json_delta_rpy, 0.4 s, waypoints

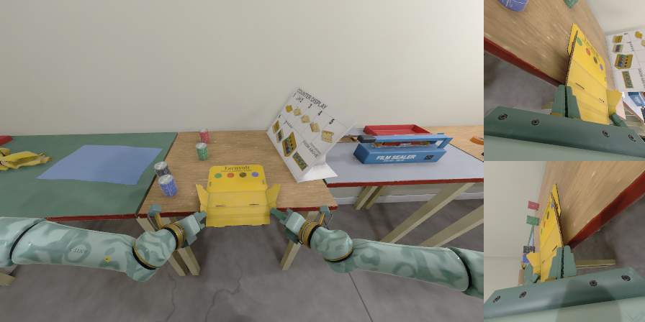R 467 -134 875, 77 51 -39, -1 -60 -80, 2. L 467 115 879, 77 -36 -53, 1 -83 56, 2. Base. Camera 159 -4 1363, 77 -4 -64, -5 -100 0

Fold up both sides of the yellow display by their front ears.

{"right": {"position": {"x": 0.6, "y": 5.9, "z": 2.9}, "rotation": {"roll": -18.2, "pitch": 0.2, "yaw": 0.4}, "grip": 0.00}, "left": {"position": {"x": 1.9, "y": -9.9, "z": 4.0}, "rotation": {"roll": 28.3, "pitch": 0.2, "yaw": -0.2}, "grip": 0.00}, "base": {"forward": -0.5, "left": 0.4, "turn_left": 0.0}}
